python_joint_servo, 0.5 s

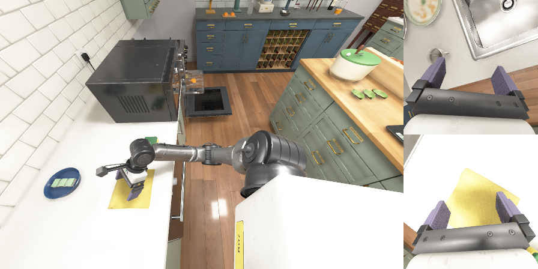R joints 18 24 -14 122 50 -89 164, 484 -164 972, 41 53 -74, 79 -61 0, 94. L joints -35 43 73 138 -110 99 -26, 239 556 1102, 57 14 -81, -29 -89 -36, 94. Torso joints 455. Base. Head -80 54. Camera 172 -72 1515, 10 -57 -81, -99 -17 0
right.servo_j([0.314, 0.422, -0.249, 2.127, 0.865, -1.553, 2.860])
right.gripper.move(0.094)
left.servo_j([-0.605, 0.745, 1.283, 2.404, -1.918, 1.733, -0.451])
left.gripper.move(0.094)
torso.move(0.455)
base.move(0.000, 0.000, 0.000)
head.move(-1.400, 0.949)

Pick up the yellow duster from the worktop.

right.servo_j([0.240, 0.364, -0.214, 2.082, 0.811, -1.521, 2.760])
left.servo_j([-0.605, 0.746, 1.283, 2.403, -1.918, 1.733, -0.451])
